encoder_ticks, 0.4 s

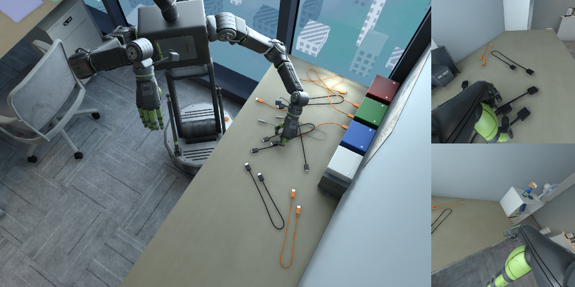R joints 123 19 -77 80 -96 101 -121, 501 -49 525, 0 0 -100, 100 0 0, 96, tips 15 -12 123, 21 106 124, 4 106 125, -13 107 122, -28 104 102. L joints -9 46 15 92 81 -61 -7, 414 405 30, -2 -50 -87, -100 0 2, 20, tips 16 -22 107, 17 -71 108, 6 -44 74, -10 -40 66, -21 -39 59. Torso joints 474. Base. Camera 1150 161 1526, -45 -3 -89, 10 99 -8
3444,2266,1173,2954,953,3193,676,96,15,-12,123,21,106,124,4,106,125,-13,107,122,-28,104,102,1942,2573,2220,3089,2966,1354,1963,20,16,-22,107,17,-71,108,6,-44,74,-10,-40,66,-21,-39,59,474,0,0,2048

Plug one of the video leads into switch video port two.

3444,2266,1173,2955,954,3193,677,96,15,-12,123,21,106,124,4,106,125,-13,107,122,-28,104,102,1924,2575,2236,3097,2974,1352,1959,20,16,-22,107,17,-71,108,6,-44,74,-10,-40,66,-21,-39,59,474,0,0,2048
